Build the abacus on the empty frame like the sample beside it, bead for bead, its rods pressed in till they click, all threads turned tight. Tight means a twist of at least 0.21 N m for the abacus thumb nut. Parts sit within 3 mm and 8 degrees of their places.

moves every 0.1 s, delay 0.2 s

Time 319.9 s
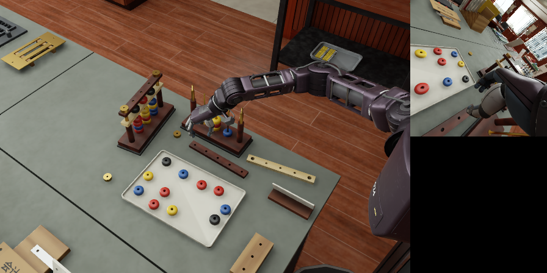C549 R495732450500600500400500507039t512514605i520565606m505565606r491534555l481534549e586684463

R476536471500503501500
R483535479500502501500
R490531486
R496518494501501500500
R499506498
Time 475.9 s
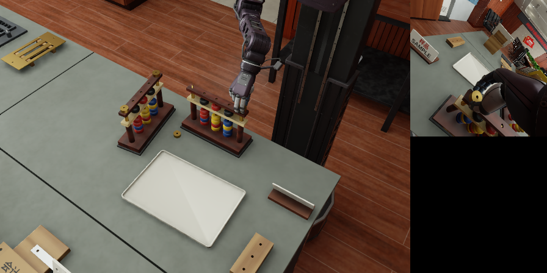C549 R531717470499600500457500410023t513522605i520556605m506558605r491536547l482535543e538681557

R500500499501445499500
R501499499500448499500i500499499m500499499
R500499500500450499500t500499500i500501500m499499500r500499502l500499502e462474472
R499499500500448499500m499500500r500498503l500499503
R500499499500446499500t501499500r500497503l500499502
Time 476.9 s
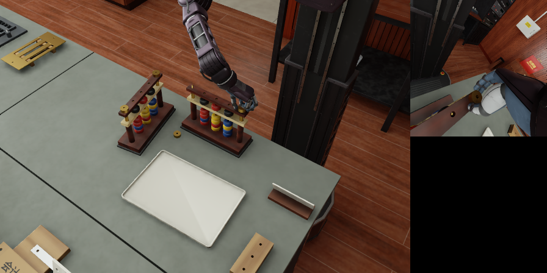C549 R530718470500600500600500498025t513520605i520558606m506558605r491534553l482533548e493658532

R501499500500530500500t500511497i499494498m500496498r500500498l500500498
R501499502500553501500t500517495i499491497m499493497
R501499502500559501500t501514496m499494498r500500497l501500498
R502499500499558500500t503515496i499491498m500492497l501500498
R502499500499555500500m500491497r500500498
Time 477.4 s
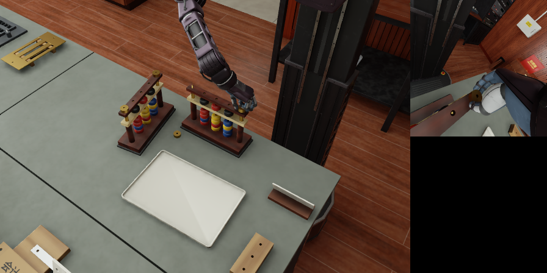C549 R530718470499600501597501476020t511524604i520556605m505557605r491534554l482533548e489652529

R502499500499553500500m500492497r500500498l500500498
R502499500499551500500t503513497i499492498m500493498r500500498l500500498
R502499500499551500500t503511497i499493498m500495498r500500498
R502499499500552501500t503509498i499494499m500496499r500500498l500501498
R502499499500556501500t503507498i499495499r500501498
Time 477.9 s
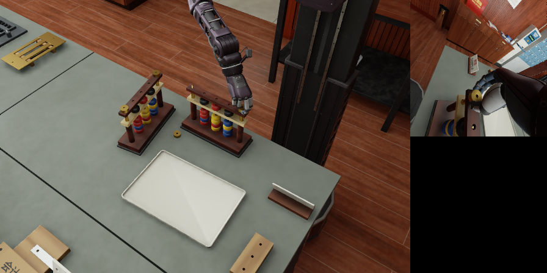C549 R530718470500600501535500406020t512524604i520556605m505557605r492534551l482533545e494657549

R502499499499557501500t503505499i499496499m500497499
R501499499499549501500t503504499i499497499m500498499r500501499
R501499499500539501500t503503499r500501500l500500501
R502499498500533501500t502503499i499497499r500500501e571527493
R501500500501508501500t500502500i500499500m500499500e563517503
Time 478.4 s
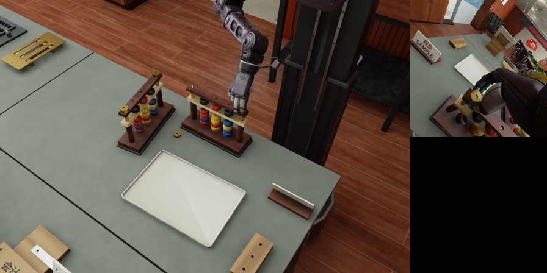C549 R530717470501600499447500415022t513523604i520556605m505558605r492535548l482534544e520676556

R501501502502475501500t499501500i500502501m500501501r500499500l500500499
R501501500501452501500t499498500i500503500m500503500r500500499l500500499
R499501500500444500500t499496500i500504500m500503500
R498501500501443500500
R500500500501444500500r500500501l500500501
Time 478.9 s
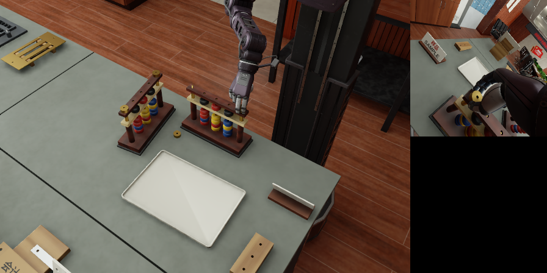C549 R531717470500600500471500404025t513521604i520558606m505560605r492534549l482534544e529678558

R501500499501447500500m500499500r500499504l501499503
R500500499500449499500r500499503l500499502e459471472
R499500499500448499500
R500499499500446499500r500500502l500500501
R500499499501443500500
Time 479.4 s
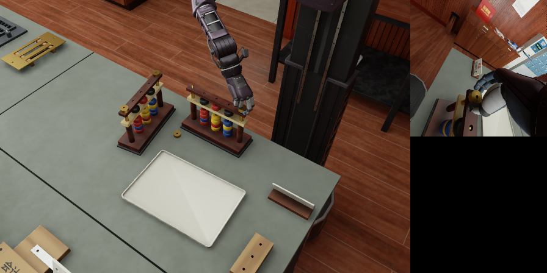C549 R530718470499600500562501421029t513519604i520560606m505560605r492534551l482533546e498661550

R502499499501440500500t500502500i500496500m500497500r500500504l501500504
R503499498500439499500t500503499i500497499m500498499e491486442
R503499498500441499500t500510498i499494498m500495498r500501500l500500501e489472435
R499499499501457500500t501516496i499492498m500493497r500500497l500500498e492474451
R499499500501480500500t501518495i499492498m500493498
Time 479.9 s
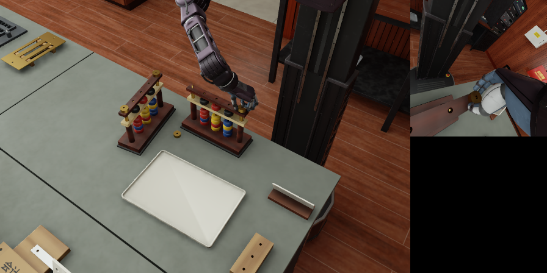C549 R530718470500600499599500512025t513520604i520557605m505558605r492534555l482533550e491655527

R501499500t500515496m499493498r500500498l501500498
Rt499515496i499491498m499492498r500500498l501501498
Rr500500498
R502499500500516500500i499492498r500500498l500500498e495496510
R502500500500539500500t500514496i499493498m500494498r500500498l500500498
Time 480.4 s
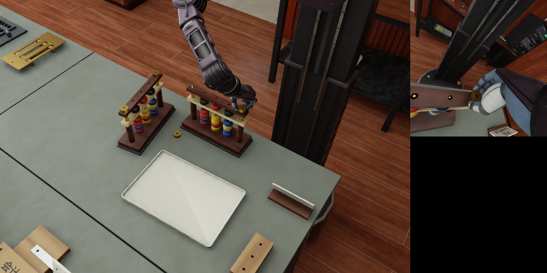C549 R530718470500600500592500539020t514523604i520555605m505556604r492534551l483534546e489649515

R502500501500554500500t500512496i499495498m500495498r500500498
R501500501500559501500t499510497i499496499m500496499r500501498l500501498
R501500500500558501500t500509498
R502499500499555500500t501511497i499495499m500494498
R502499500499551500500t502512497i499494499m500493498r499501499e515517542
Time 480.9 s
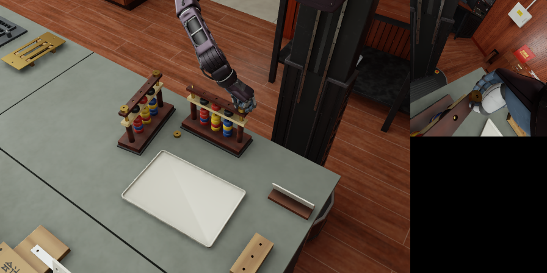C549 R530718470499600501592501462020t512523604i520556605m505557605r492534548l482534544e486648530

R502500500499550500500t502513497i499493499m500492498
R502500500500551500500m500493498
R502500500500552500500t502511497i499494498m500494498r500501499
R502500499500554501500t503508498i500496498m500495498
R501500499500558501500t503506499i500497499m500496499r500501500
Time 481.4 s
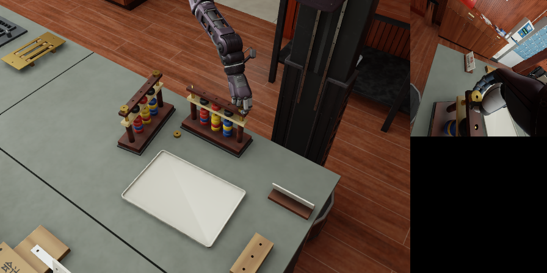C549 R530718470500600500525500403020t512523604i520555605m505556605r491535547l482535543e495657549

R501500500500553501500t503505499i500498500m500497499r500500501l500500501
R501500501500542501500t502505499r500499502l500500502
R502499498500533501500t501504499m500497499r500499502e562529497
R502500499501523501500t501502499i499498499m500498499e584528500
R502501502502495500500t500502500i500501500m500499500r500501499l500500499e548512510
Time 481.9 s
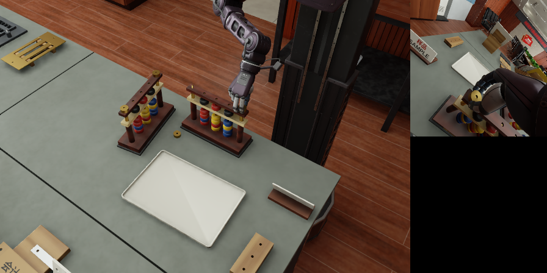C549 R530717469500600499442499418021t514522604i520555606m505557605r492535549l482535544e520675554

R501502502502468501500t501500500i500503500m500502500r500500499
R500501501501464500500t500496500i500503500m500503500r500500499
R499501501501473500500i500504500m500503500r500500499
R501501500501479500500
R503501499501480500500i500501500
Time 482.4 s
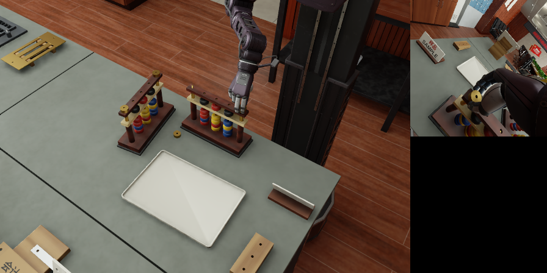C549 R530717470500600500467500406027t514520604i520559605m505560606r492535548l482535544e527677559

R502500499500480500500r500500501l500500502
R500500500500480499500t499500500m500499500r500499505l500500503
R499500500500482499500l500499502
R500501499500483500500l501498503
R501500499500482500500r500500502l501498503
